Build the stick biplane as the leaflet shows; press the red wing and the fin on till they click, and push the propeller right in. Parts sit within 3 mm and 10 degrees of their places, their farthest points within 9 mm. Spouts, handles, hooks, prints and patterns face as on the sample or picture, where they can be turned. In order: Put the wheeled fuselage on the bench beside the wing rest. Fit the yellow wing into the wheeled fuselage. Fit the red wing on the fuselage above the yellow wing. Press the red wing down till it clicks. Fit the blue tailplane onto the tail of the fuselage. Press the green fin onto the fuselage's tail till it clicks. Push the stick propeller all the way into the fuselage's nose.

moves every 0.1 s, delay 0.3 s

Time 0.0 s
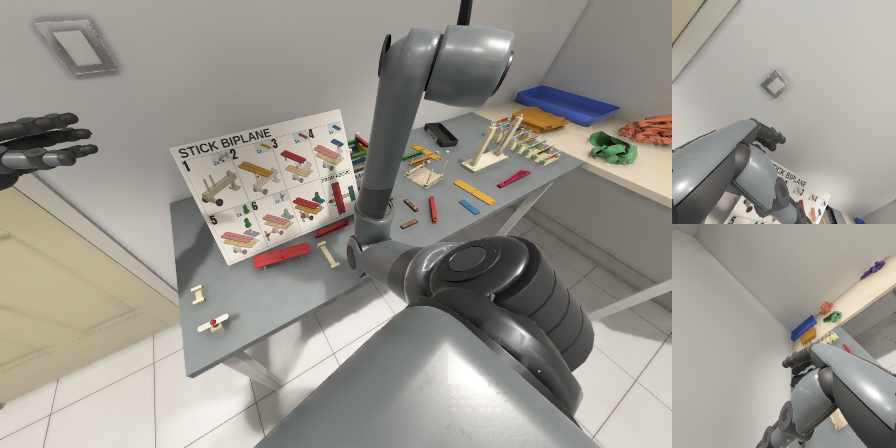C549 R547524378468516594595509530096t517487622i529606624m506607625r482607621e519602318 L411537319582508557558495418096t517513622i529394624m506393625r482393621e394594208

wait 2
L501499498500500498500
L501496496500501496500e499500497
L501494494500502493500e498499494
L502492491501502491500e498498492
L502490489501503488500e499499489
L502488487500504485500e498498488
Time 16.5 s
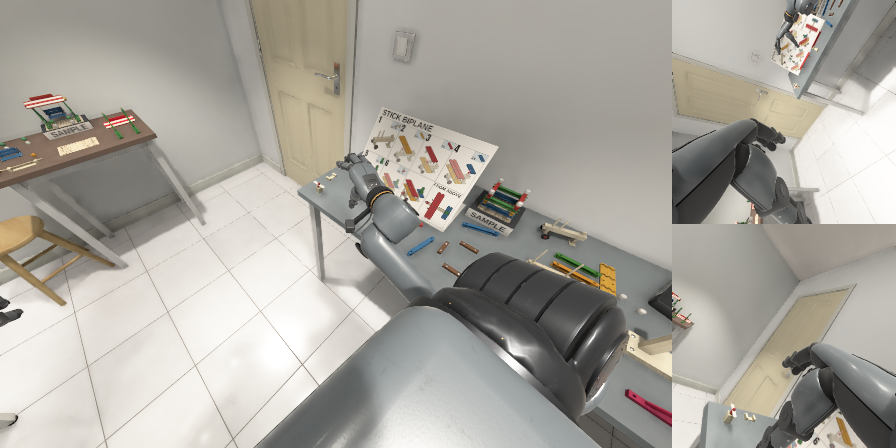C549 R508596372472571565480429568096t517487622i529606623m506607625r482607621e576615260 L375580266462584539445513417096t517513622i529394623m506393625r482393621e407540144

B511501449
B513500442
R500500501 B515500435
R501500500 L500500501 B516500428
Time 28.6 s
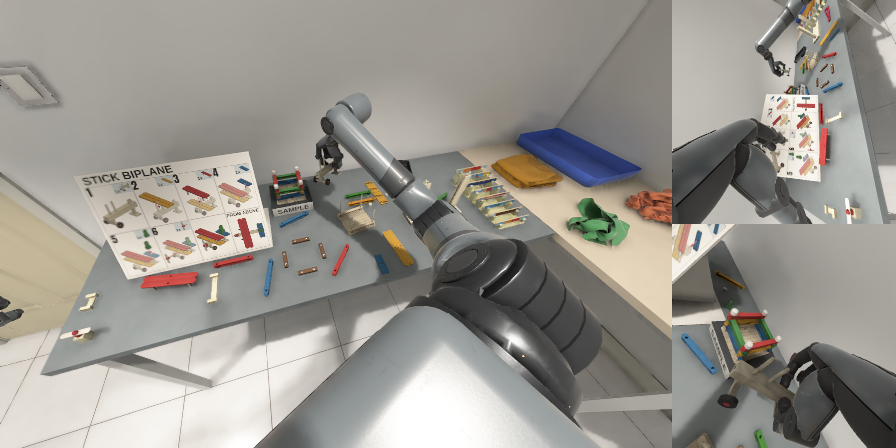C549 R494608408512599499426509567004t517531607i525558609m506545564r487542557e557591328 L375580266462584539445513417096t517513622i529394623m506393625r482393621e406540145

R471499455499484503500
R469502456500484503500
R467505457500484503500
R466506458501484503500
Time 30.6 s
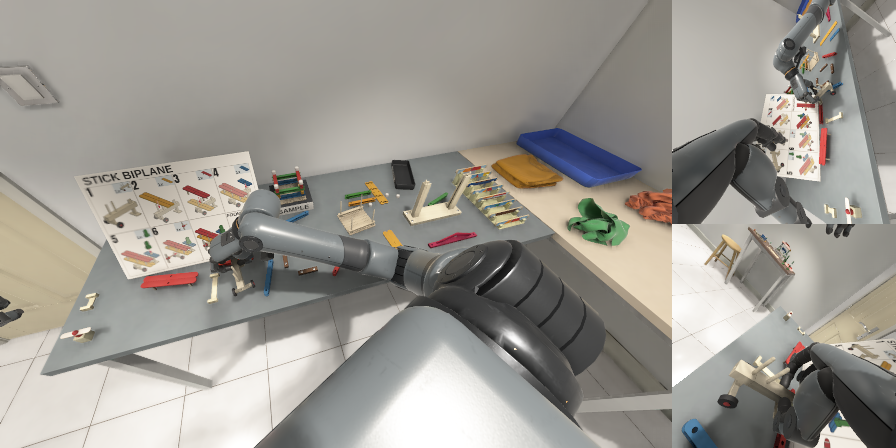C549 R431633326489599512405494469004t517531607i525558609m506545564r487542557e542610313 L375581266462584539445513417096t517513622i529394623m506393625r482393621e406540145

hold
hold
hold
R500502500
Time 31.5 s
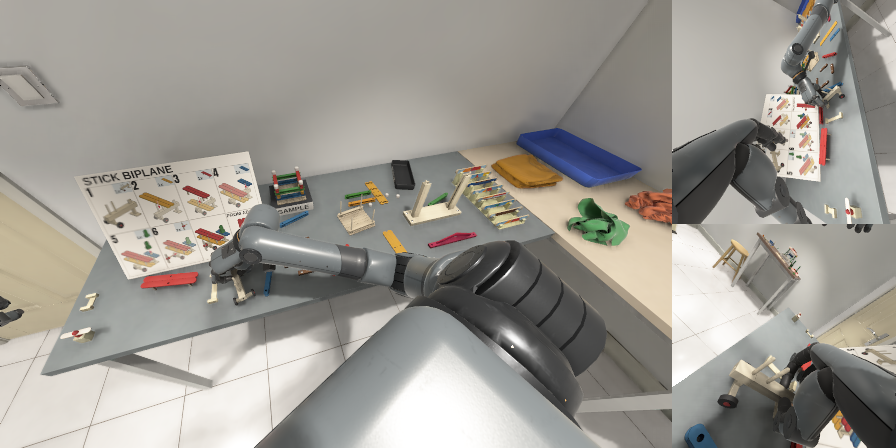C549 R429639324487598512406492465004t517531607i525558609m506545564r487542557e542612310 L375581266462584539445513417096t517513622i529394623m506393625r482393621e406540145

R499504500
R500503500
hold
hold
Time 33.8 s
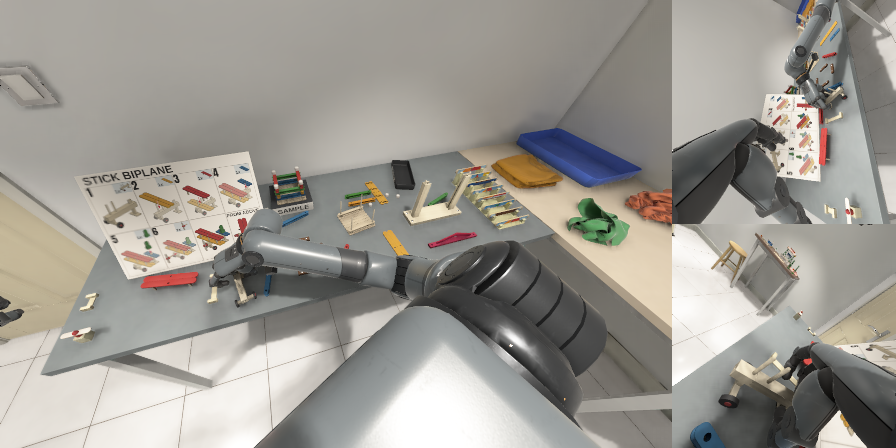C549 R430643324487599510406491466023t517519608i526573609m506544574r487540567e543612310 L375581266462584539445513417096t517513622i529394623m506393625r482393621e406540145

R515471503500501500500
R525471506499501499500
R534475510499502499500
R542481513499502499500
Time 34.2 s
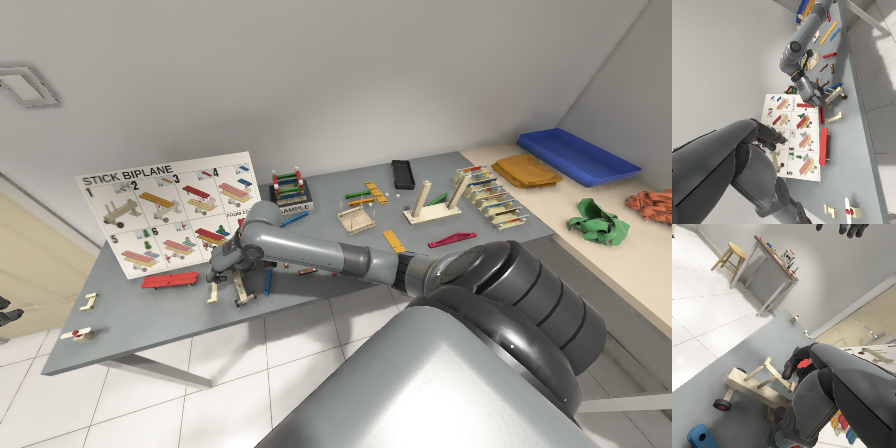C549 R431635325487599510406491466023t517519608i526573609m506544575r487540567e544611311 L375581266462584539445513417096t517513622i529394623m506393625r482393621e406540145

R547488514499502498500e536495494
R550493515499502498500
R551496515499502498500
R552499515499502498500
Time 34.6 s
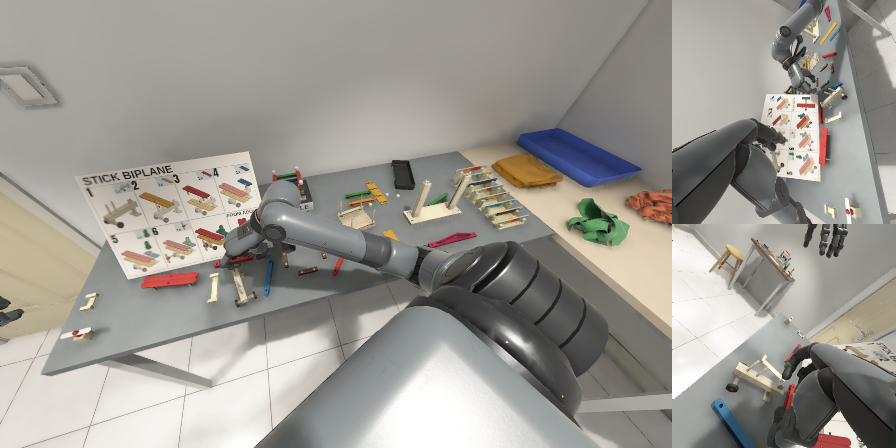C549 R445625328488599510405491469023t517519608i526573609m506544575r487540567e554608313 L375581266462584539445513417096t517513622i529394623m506393625r482393621e406540145

R552501515498502498500
R551502515498502498500e534492480
R551503515499502498500e530493478
R552504515499502498500
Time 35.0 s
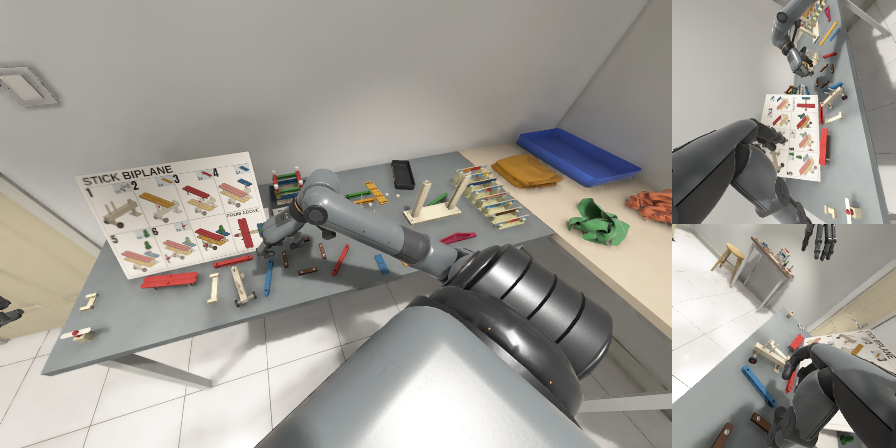C549 R467623335490599509404493472023t517519608i526573609m506544575r487540567e571605308 L375581266462584539445513417096t517513622i529394623m506393625r482393621e406540145

R552504515498502498500
R551505515498502498500
R552506515498502497500
R551506515
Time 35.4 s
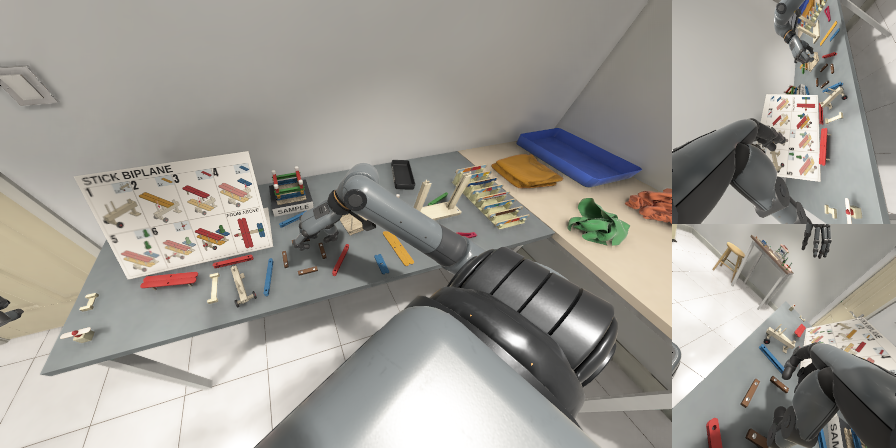C549 R489623341492599507403494475023t517519608i526573609m506544575r487540567e585601298 L375580266462584539445513417096t517513622i529394623m506393625r482393621e406540145

R551506514499501498500
R551507514498501498500
R551509514498501498500
R550512514498501498500
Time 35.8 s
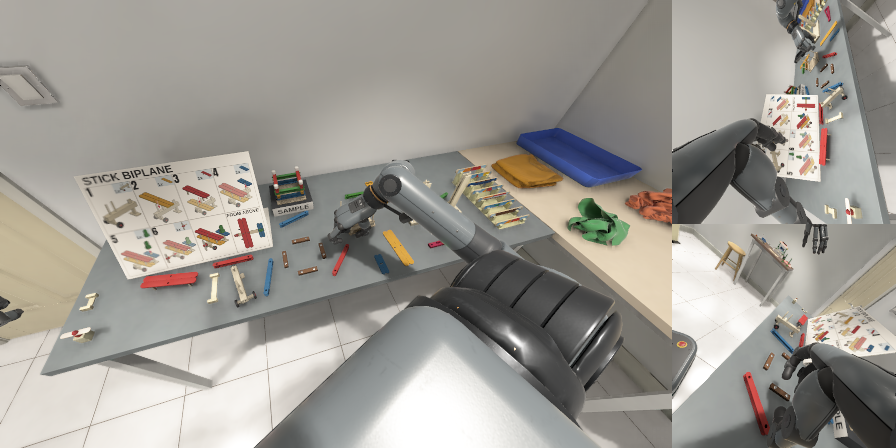C549 R511626348495600505403496478023t517519608i526573609m506544575r487540567e594597289 L375580266462584539445513417096t517513622i529394623m506393625r482393621e406540145

R548515514498501498500
R542518513498501498500
R534521510498500498500
R523519507499500498500
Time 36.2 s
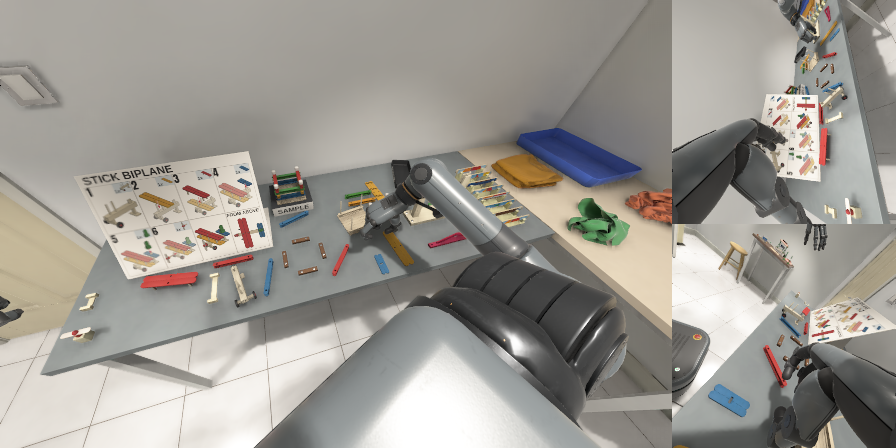C549 R533630354497600503402498479023t517519608i526573609m506544575r487540567e598595284 L375580266462584539445513417096t517513622i529394623m506393625r482393621e406540145

R514515504
R507510502
R502504500500500499500
hold
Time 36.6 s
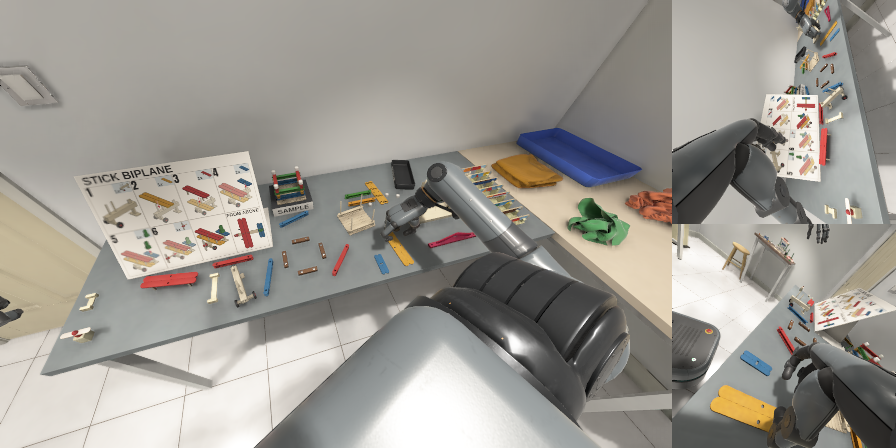C549 R548638358499600500402499480023t517519608i526573609m506544575r487540567e599594283 L375580266462584539445513417096t517513622i529394623m506393625r482393621e406540144

hold
R500500500
hold
R500503501
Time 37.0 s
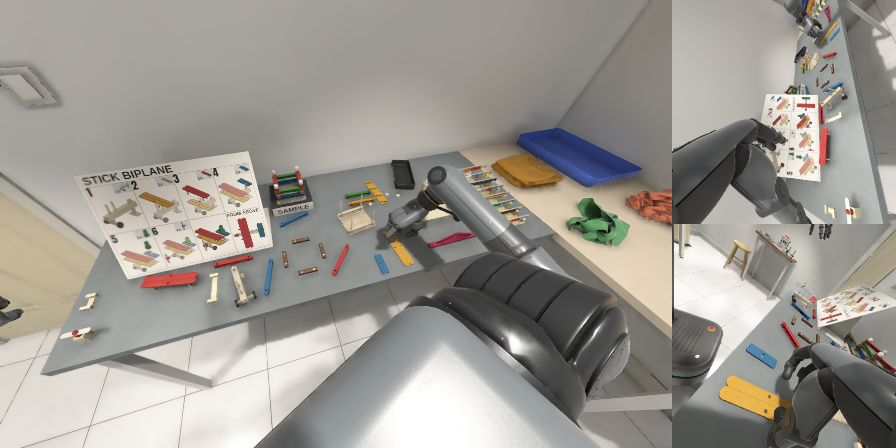C549 R550640359500600500402500480023t517519608i526573609m506544575r487540567e599594283 L375580266462584539445513417096t517513622i529394623m506393625r482393621e406540145

R500507501500499500500
R499511501
R499513501500499500500
R500515501
R500516500
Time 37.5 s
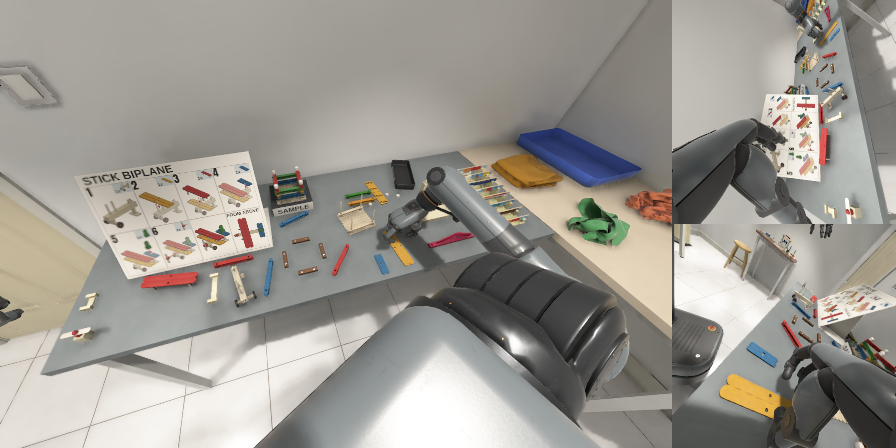C549 R550642359500600500402500479023t517519608i526573609m506544575r487540567e598594283 L375580266462584539445513417096t517513622i529394623m506393625r482393621e406540145

R500513500
R500511500
R500507500
R500505500
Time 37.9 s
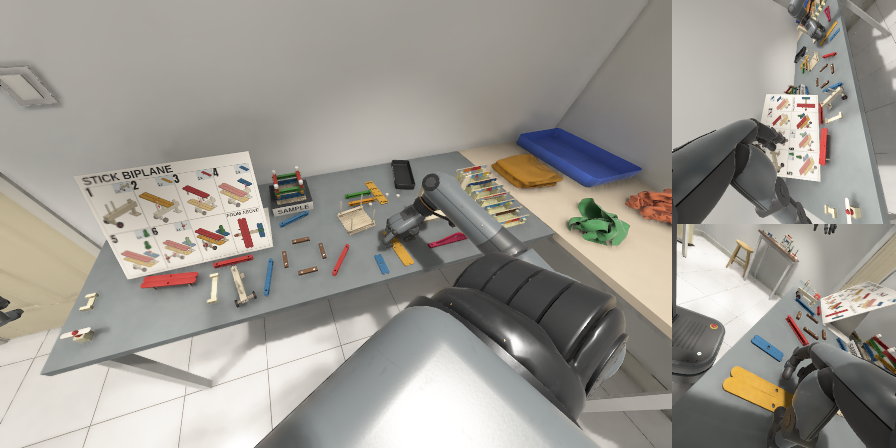C549 R549648359500600500402500479023t517519608i526573609m506544575r487540567e597596284 L375580266462584539445513417096t517513622i529394623m506393625r482393621e406540145

hold
hold
hold
Rt500505500i499495500
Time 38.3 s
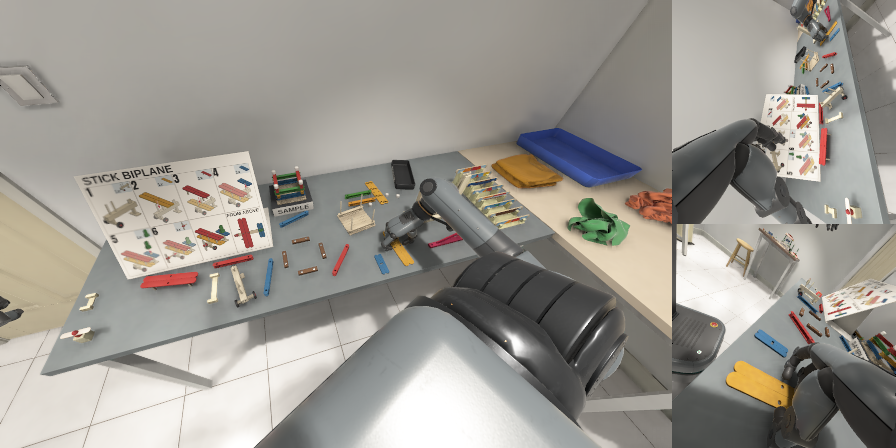C549 R549652359500600500402500479023t517519608i526573609m506544575r487540567e596597284 L375580266462584539445513417096t517513622i529394623m506393625r482393621e406540145

hold
hold
Rt500501500i500498500
Rt501499499i500498499r500500499
Rt501501499i500496499m500500498r500500497
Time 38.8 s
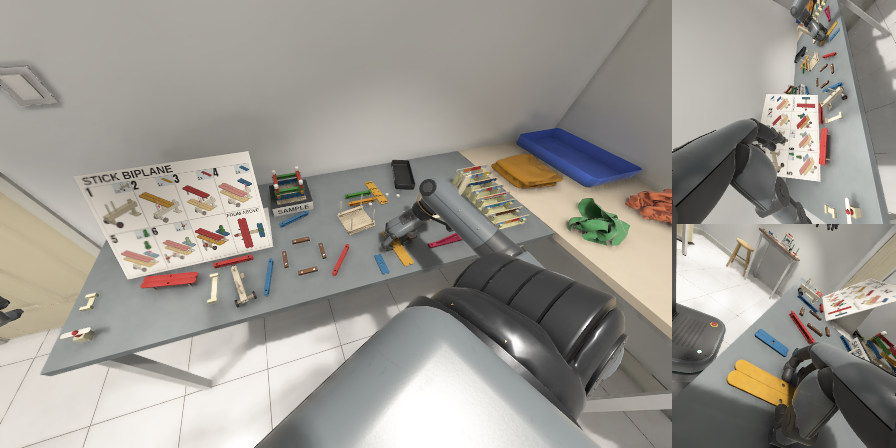C549 R549652359500600500402500479018t517523608i526569609m506544575r487540567e596597284 L375580266462584539445513417096t517513622i529394623m506393625r482393621e406540145

Rm500500497
Rt500504499i500497499r500500497
Ri500496499m500500497r500500497
Rm500500497
Rt500504499i500495498m500500497r500501497
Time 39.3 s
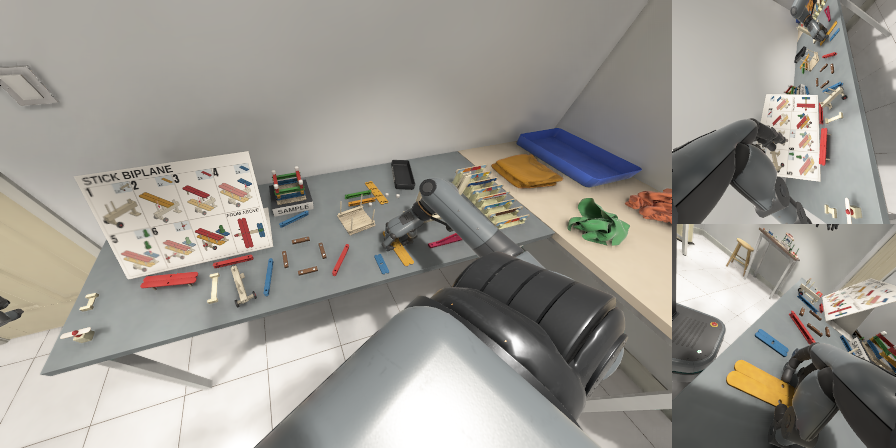C549 R549652359500600500402500479018t518522607i526568609m506544573r487540565e596597284 L375580266462584539445513417096t517513622i529394623m506393625r482393621e406540145

R500500500i499494498m500500497
R500499500t500505499m500500497r500501497
R500494500
R500488500t501506498i500493498m500500497r500501498
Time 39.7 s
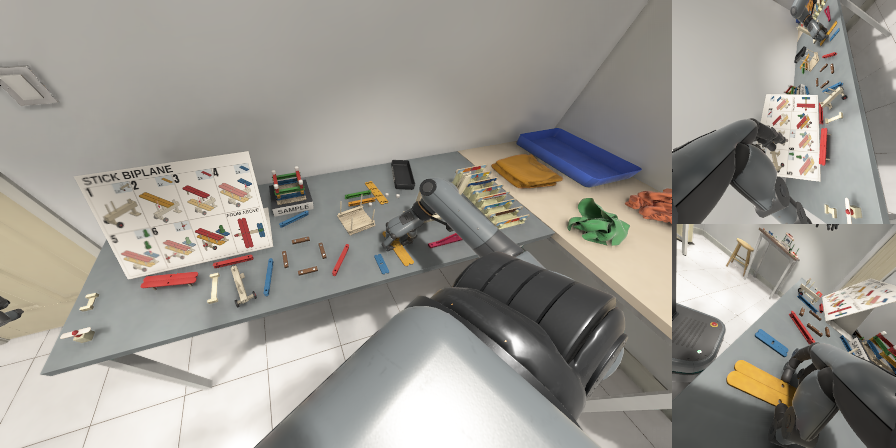C549 R549652359500600500402500479017t517523608i526569609m506544569r487540561e596597284 L375580266462584539445513417096t517513622i529394623m506393625r482393621e406540145

R497482497500501499500
R491476492500503498500
R483476486500506496500m500501498r500501498
R474478481500509495500
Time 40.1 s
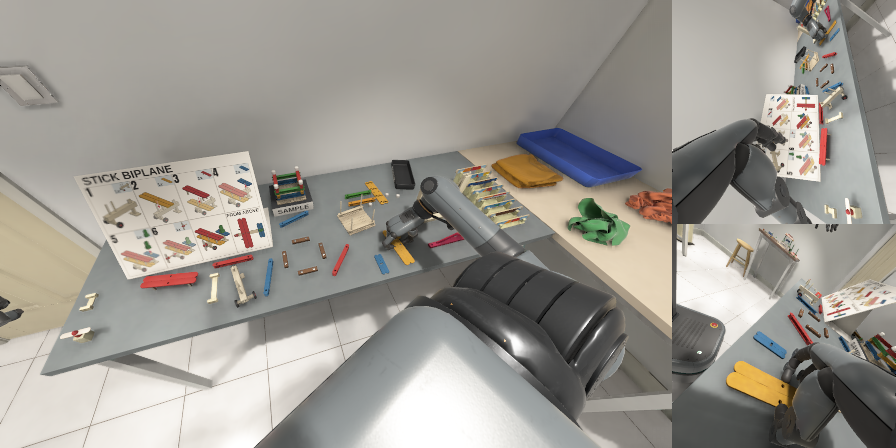C549 R549650359500600500402500479017t517523608i526568609m506544566r487541559e597596284 L375580266462584539445513417096t517513622i529394623m506393625r482393621e406540144

R465484477500511494500
R457490476500513494500
R453493477500514495500e495507496
R451494479501515496500e491510501
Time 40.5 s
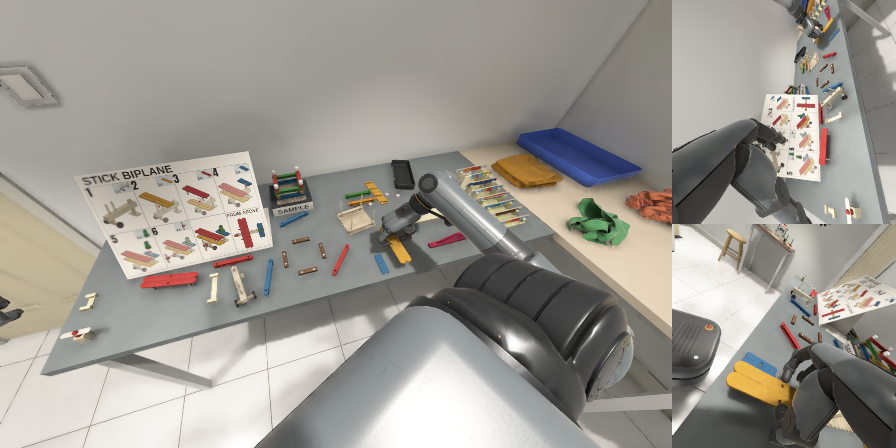C549 R543639354506600500401506487018t517523608i526568609m506545563r486543556e599594280 L375580266462584539445513417096t517513622i529394623m506393625r482393621e406540145

R449493482502516497500e489511507
R449492484502517497500e486513513
R449491485502518498500e482515517
R449491486503518499500e477517520
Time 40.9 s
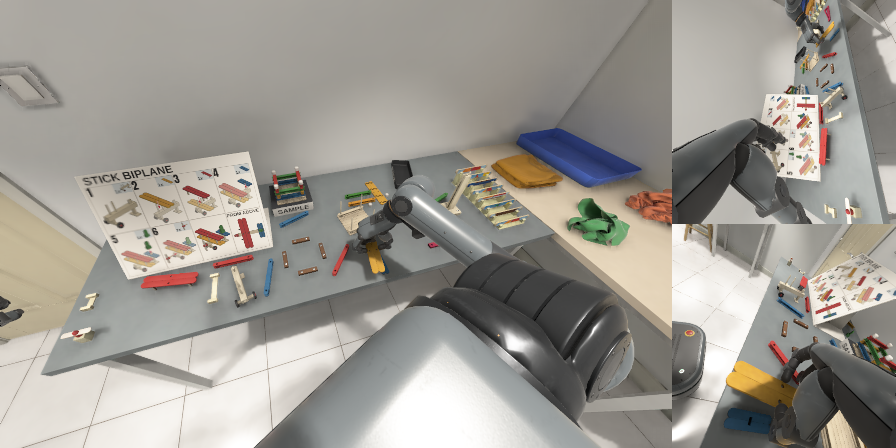C549 R524636344514599498401514507018t517523608i526568609m506545563r486543556e598597279 L375581266462584539445513417096t517513622i529394623m506393625r482393621e406540145

R450490487503518500500
R451489488503519501500
R451489488503519501500
R452490488503519502500
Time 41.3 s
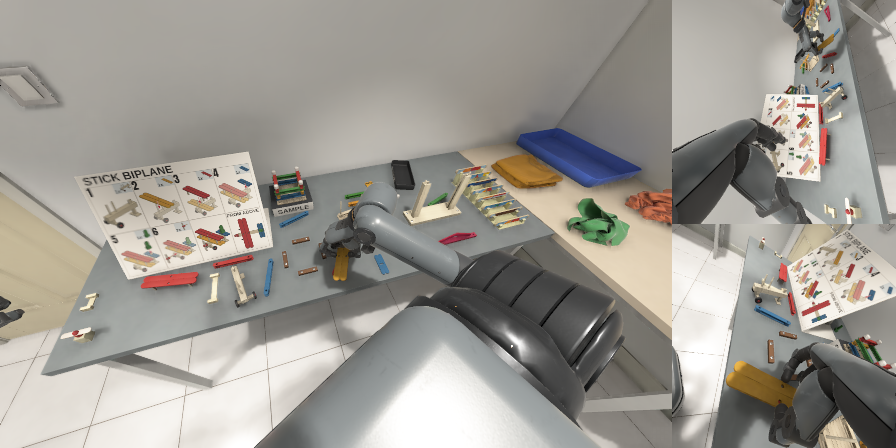C549 R502632337517598498407517533018t517523608i526568609m506545563r486543556e590603286 L375581266462584539445513417096t517513622i529394623m506393625r482393621e406540145

R452490488502518503500
R452490487502518503500
R452491487503518503500
R453492486502518504500
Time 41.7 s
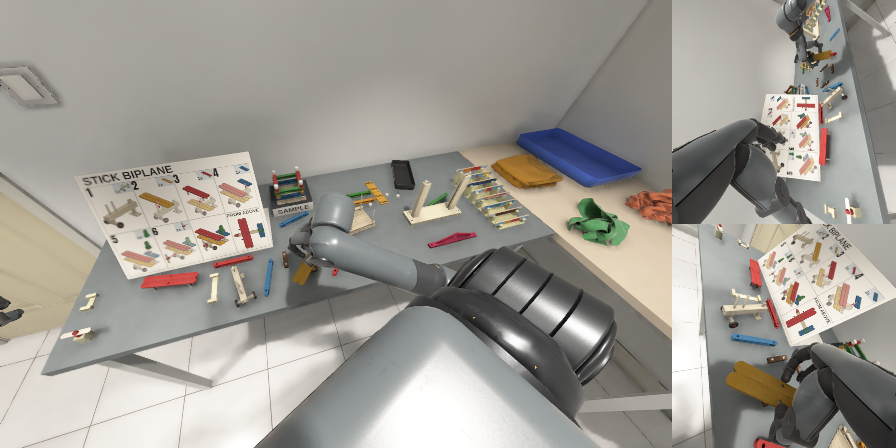C549 R480627331515599497420514558018t517523608i526568609m506545563r486543556e573611296 L375581266462584539445513417096t517513622i529394623m506393625r482393621e406540145

R453495484502518505500
R454499483502518505500
R459504483502516505500
R466509484501514505500
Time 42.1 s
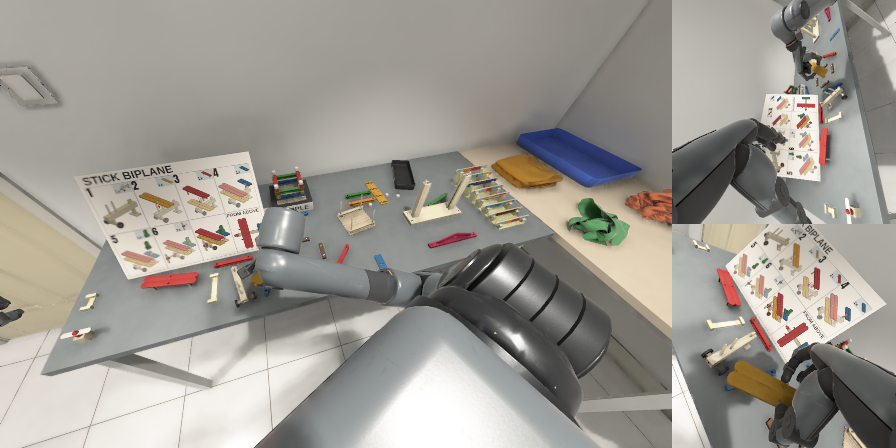C549 R460623325510599497438509578018t517523608i526568609m506545563r486543556e550616301 L375581266462584539445513417096t517513622i529394623m506393625r482393621e406540144

R475512487501511505500
R485511492501507504500
R493508496500504502500
hold
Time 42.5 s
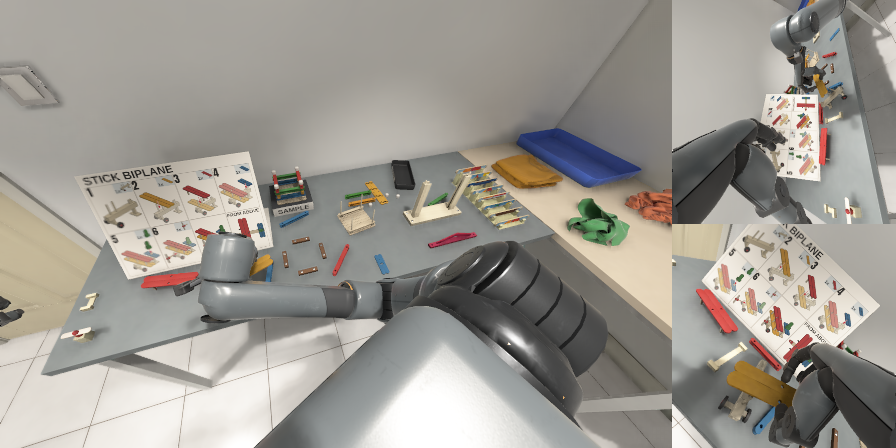C549 R442625318502600498458503591018t517523608i526568609m506545563r486543556e532618298 L375581266462584539445513417096t517513622i529394623m506393625r482393621e407540145

hold
hold
hold
R501501500501499501500
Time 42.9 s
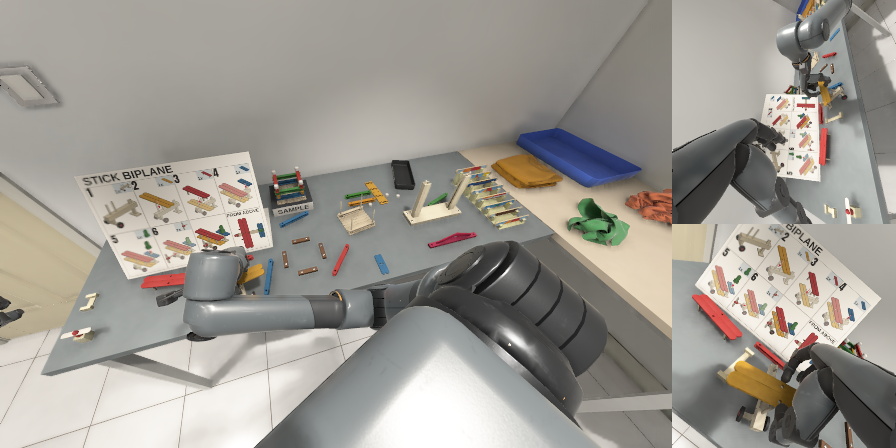C549 R437628316499600498465501594018t517523608i526568609m506545563r486543556e528619295 L375581266462584539445513417096t517513622i529394623m506393625r482393621e406540145

R501502499503499501500
R500503498503499501500
R500503498503499501500
hold
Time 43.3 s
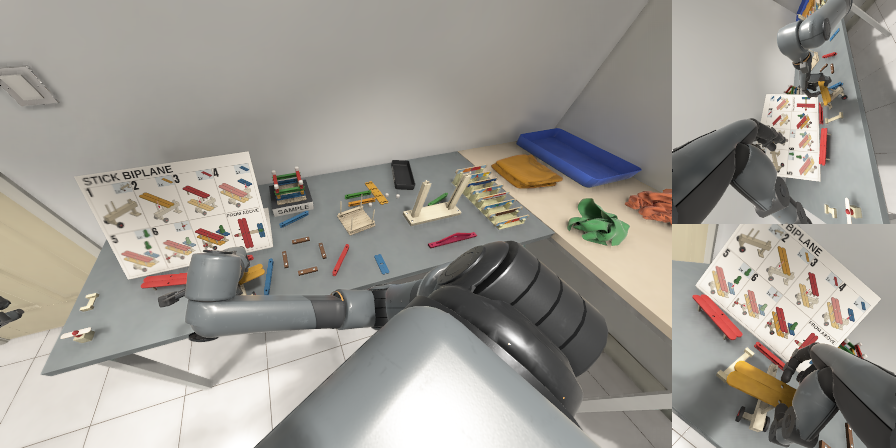C549 R437628316498600499464500593018t517523608i526568609m506545563r486543556e529619295 L375581266462584539445513417096t517513622i529394623m506393625r482393621e406540145

hold
hold
R500500500500499500500
R500501500
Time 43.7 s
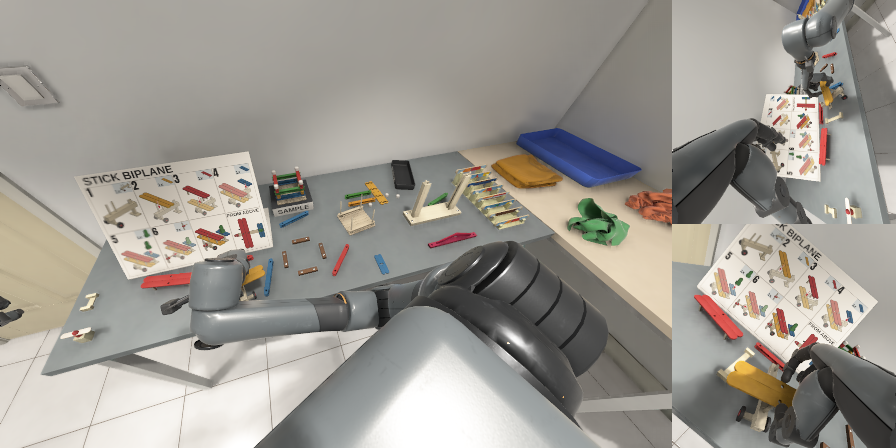C549 R437630315497600503463496593018t517523608i526568609m506545563r486543556e531619295 L375581266462584539445513417096t517513622i529394623m506393625r482393621e406540145

R500503500
R500504500
R500505500
R501507500501500500500
R501511500
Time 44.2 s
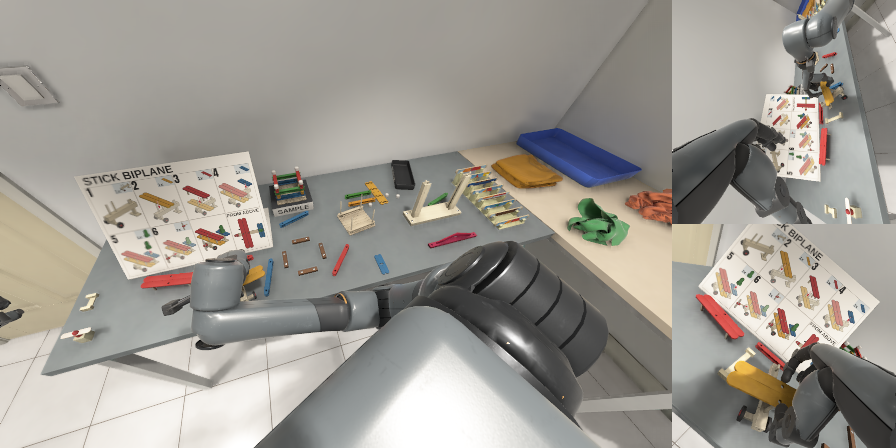C549 R437630315497600503463496593018t517523608i526568609m506545563r486543556e531619295 L375581266462584539445513417096t517513622i529394623m506393625r482393621e406540145

R500513500
R500514500
R500514500
R500512501
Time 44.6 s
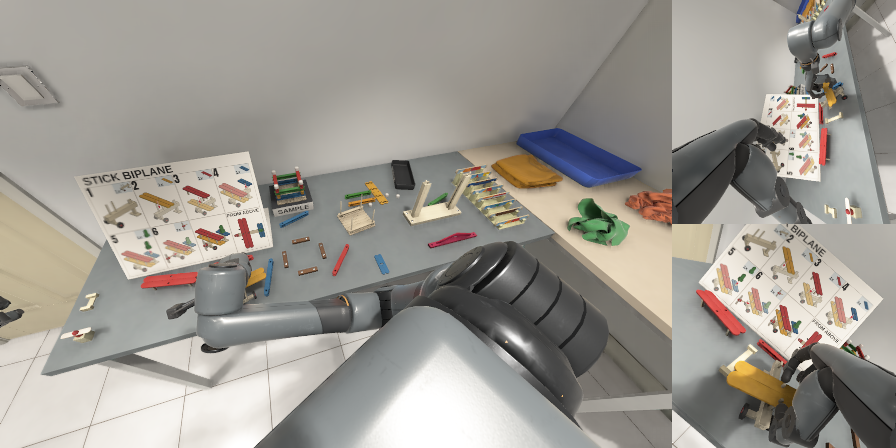C549 R437634315497600504463495593018t517523608i526568609m506545563r486543556e533619295 L375581266462584539445513417096t517513622i529394623m506393625r482393621e406540145

R500508500
R500504500e503500503
R500502500
hold
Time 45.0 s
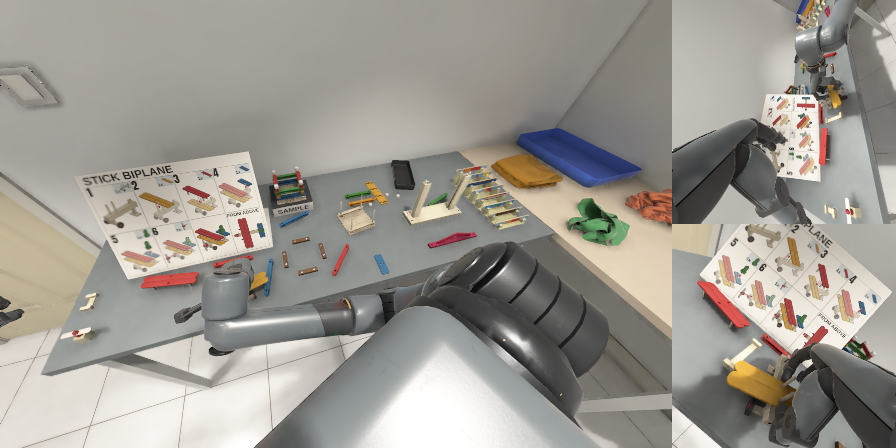C549 R437640316497600504463495593018t517523608i526568609m506545563r486543556e534620294 L375581266462584539445513417096t517513622i529394623m506393625r482393621e406540145

hold
Lm500501500
Lm500515500r501508501
Lm500547486r503537497
Li500501500m500555466r505562472
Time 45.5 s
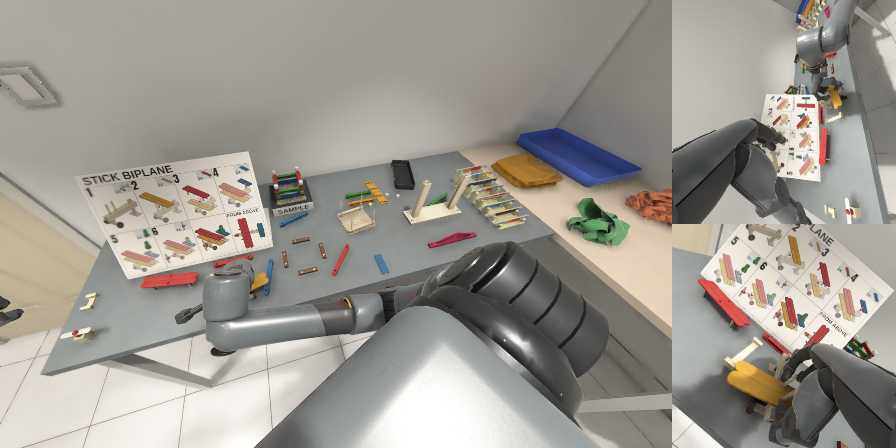C549 R437640315497600504463495593017t517523608i526568610m506545563r486543556e535620295 L375580266462584539445513417096t517513622i529394623m506393625r482393621e406540145

Lm500543454r504555453
Lm500519464r502529451
hold
Lr500500490
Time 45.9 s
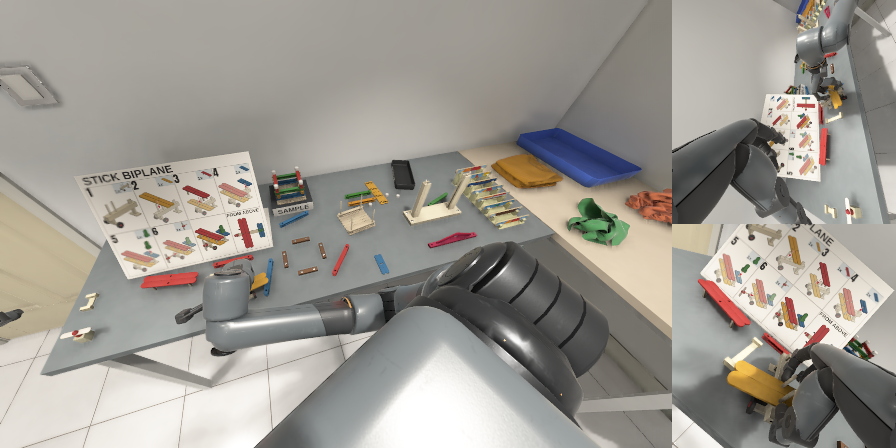C549 R437640315497600504463495593017t517523608i526568610m506545563r486543556e535620295 L375580266462584539445513417076t517513622i529395624m506445602r486445607e406540145

Lr500500497
Rt500503499i500496498 L499502500500499500500t500495502i499510502
Rt500500501i500499500 L498506501501497501500t500489502i499516500
Rt500499500i500501500 L495513502503494502500i499515498e502507496
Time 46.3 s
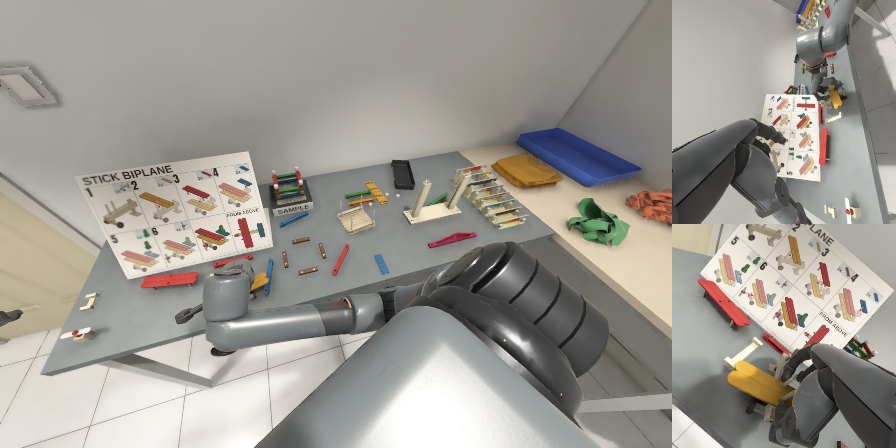C549 R437640315497600504463495593017t517523608i526568610m506545563r486543556e535620295 L375580266462584539445513417071t517513622i529395624m506456576r487460568e406540145

R501500500t500498500i500502500 L492521503505491503500t500489500i499512492e502510496
R500498500t500497500i500503500 L491526506506490503500t500490496i499511486e499511499
R500495500t500496500i500504500m500500501r500500501 L493528508506490502500t500489491i499511487e496513502
R500494500t500498500m500499505r500499505 L494528509506490501500t500488485i499508492e495525502
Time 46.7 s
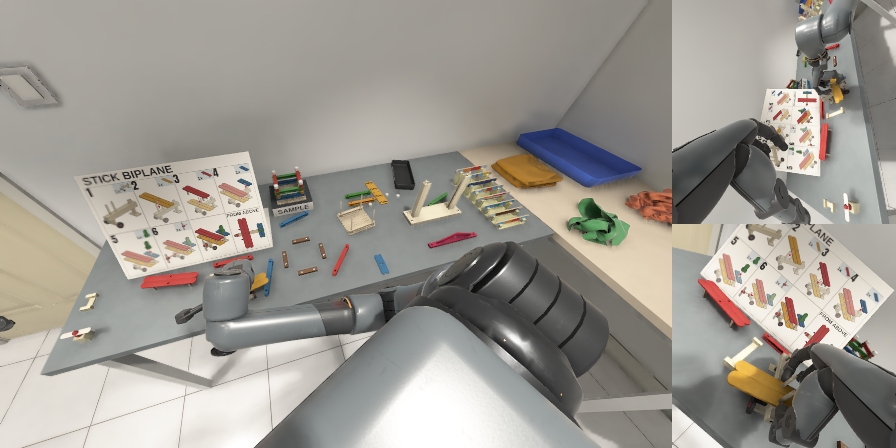C549 R437640315497600504463495593018t517523608i526569610m506545563r486543556e535620295 L373584267458582538451515414052t517503624i527412623m506456575r487460567e407541144

R501492500m500500506e498503501 L497529512505489500500t500490487i500503497e493537506
R501487501500499500500m500500506r500499505e498498503 L500530517504489499500t500496497e492552510
R502483502500498500500m500500506r500499505 L503530521503490499500t500501500i500501500
R508482505500495498500m500499505r500499505 L507532529502489497500t500497498
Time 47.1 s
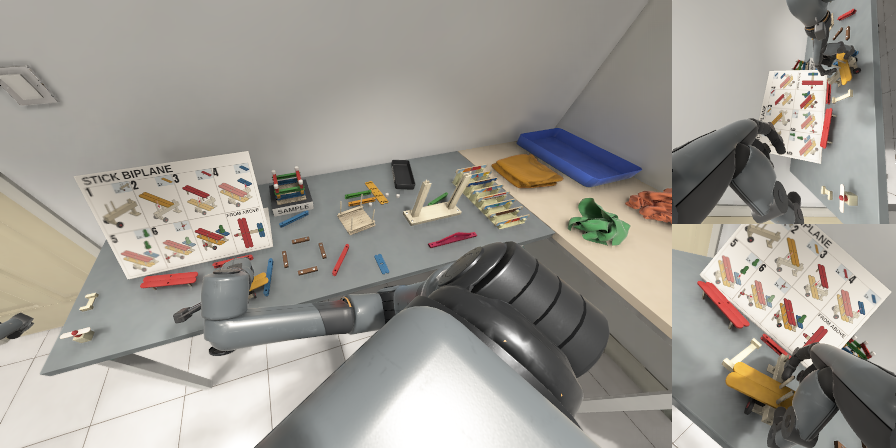C549 R437638315497600504463495593023t517519608i526573610m506544566r487542559e534619295 L370596270450578538464521409030t517487613i527425609m506456575r487460567e405547145

R516480508500491497500i500500499m500499504r500499504 L511532537501489495500t500498496
R526484514500487496500 L516528545499489493500t500497497
R534492519499485495500 L518523548497489493500t500498499
R541499522499483496500 L517519550495489493500
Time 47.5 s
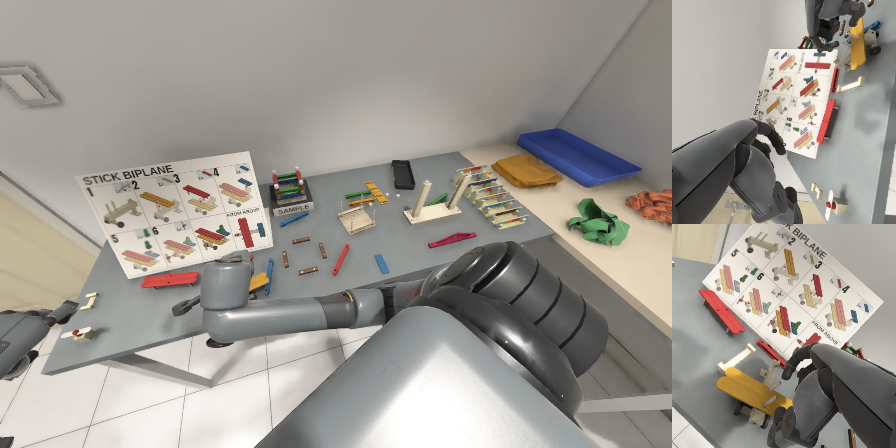C549 R440631317498600504457496590023t517519608i526573610m506544573r487541565e535619297 L371609281447579532481526405026t517484609i526426609m506456575r487460567e403573152

R544504523499482497500e557486508 L516518550494489492500
R546505524500482497500 L514518549494488493500
R547504524499482498500 L511520548493488494500
R549503523499482499500 L508521542493488496500
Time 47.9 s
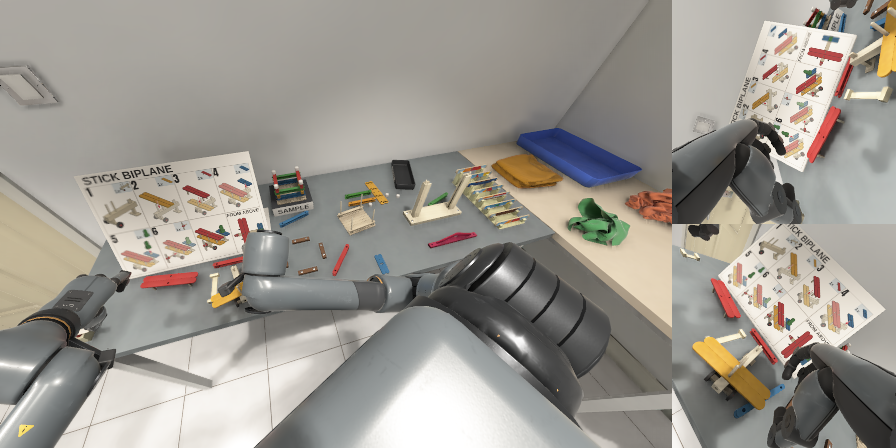C549 R455628325503600503437500578023t517519608i526573609m506544574r487540566e549617301 L378619301452585519500522402024t517482607i526426609m506456575r487460567e400596176

R549502522499482499500 L505521534494488497500
R550500519499483500500 L501518522496491498500
R551498517499483500500 L499514512498494499500
R551498514499483501500 L499508504499497500500
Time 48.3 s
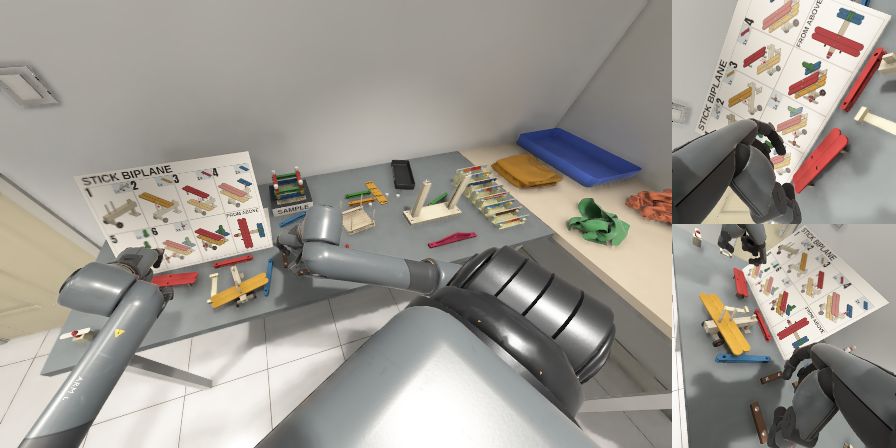C549 R476630335505600504419502558023t517519608i526573609m506544574r487540566e575607301 L383628320457590502519511402024t517481607i526426609m506456575r487460567e402603204

R552498512498483501500
R553500509498484501500e529470474 L499500500
R553502506499484501500e521478472
R552507502499484501500
